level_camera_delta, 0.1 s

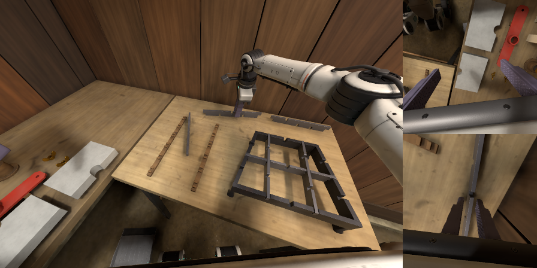R 175 436 536, 2 99 17, 7 -17 98, 26. L -405 187 124, 0 100 0, -100 0 -7, 128. Base. Head -4 48. Camera 464, 0 74 67, 100 0 0

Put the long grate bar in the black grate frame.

R500508501500500500500 L500500500 B500500500
